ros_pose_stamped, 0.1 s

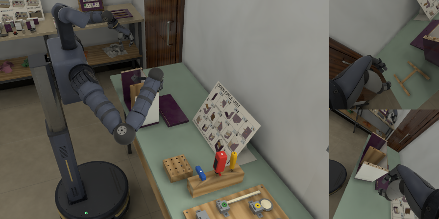R 399 -251 1153, 0 0 -100, 34 94 0, 8, tips 15 30 124, 15 63 125, 6 44 75, -10 40 66, -21 39 59. L 439 359 1161, 0 0 -100, -97 26 0, 36, tips 15 -21 124, 23 -72 125, 6 -72 125, -10 -40 66, -22 -39 60. Base. Camera -46 -1446 2086, 31 72 -63, 92 -39 1
right_pose: {position: {x: 0.3993, y: -0.2506, z: 1.1531}, orientation: {x: 0.172, y: 0.985, z: 0.001, w: 0.002}}
right_gripper: {position: 0.0078}
right_thumb: {thumb_x: 0.0149, thumb_y: 0.0304, thumb_z: 0.1244}
right_index: {index_x: 0.0154, index_y: 0.0626, index_z: 0.1255}
right_middle: {middle_x: 0.0060, middle_y: 0.0438, middle_z: 0.0746}
right_ring: {ring_x: -0.0098, ring_y: 0.0400, ring_z: 0.0660}
right_little: {little_x: -0.0214, little_y: 0.0394, little_z: 0.0592}
left_pose: {position: {x: 0.4393, y: 0.3593, z: 1.1612}, orientation: {x: 0.609, y: -0.793, z: 0.000, w: 0.002}}
left_gripper: {position: 0.0359}
left_thumb: {thumb_x: 0.0151, thumb_y: -0.0212, thumb_z: 0.1242}
left_index: {index_x: 0.0232, index_y: -0.0718, index_z: 0.1249}
left_middle: {middle_x: 0.0059, middle_y: -0.0723, middle_z: 0.1249}
left_ring: {ring_x: -0.0102, ring_y: -0.0399, ring_z: 0.0661}
left_little: {little_x: -0.0217, little_y: -0.0387, little_z: 0.0598}
base: {forward: 0.0000, left: 0.0000, turn_left: 0.000}

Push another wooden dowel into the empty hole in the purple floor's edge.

right_pose: {position: {x: 0.3948, y: -0.2968, z: 1.1314}, orientation: {x: 0.176, y: 0.984, z: -0.003, w: 0.001}}
right_index: {index_x: 0.0153, index_y: 0.0627, index_z: 0.1251}
right_middle: {middle_x: 0.0065, middle_y: 0.0437, middle_z: 0.0739}
right_ring: {ring_x: -0.0098, ring_y: 0.0400, ring_z: 0.0655}
right_little: {little_x: -0.0212, little_y: 0.0394, little_z: 0.0592}
left_pose: {position: {x: 0.4394, y: 0.3595, z: 1.1610}, orientation: {x: 0.609, y: -0.793, z: 0.000, w: 0.002}}
left_gripper: {position: 0.0356}
left_thumb: {thumb_x: 0.0150, thumb_y: -0.0208, thumb_z: 0.1242}
left_index: {index_x: 0.0234, index_y: -0.0710, index_z: 0.1254}
left_middle: {middle_x: 0.0063, middle_y: -0.0720, middle_z: 0.1249}
left_ring: {ring_x: -0.0103, ring_y: -0.0406, ring_z: 0.0654}
left_little: {little_x: -0.0214, little_y: -0.0386, little_z: 0.0598}
